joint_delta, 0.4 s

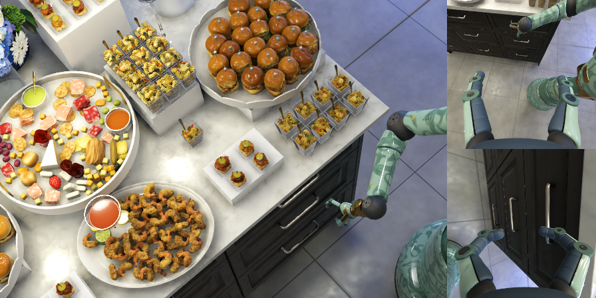R joints 17 46 -35 100 2 -86 117, 393 -337 146, 38 -57 -73, 0 -79 62, 37, tips 0 -24 84, 0 23 85. L joints 54 52 -16 135 -72 86 -100, 285 92 475, 14 -74 -66, -99 -12 -7, 83, tips 0 50 96, 0 -49 97. Torso joints 455. Camera 889 126 1974, -19 -41 -89, -76 63 -13

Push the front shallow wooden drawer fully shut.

done
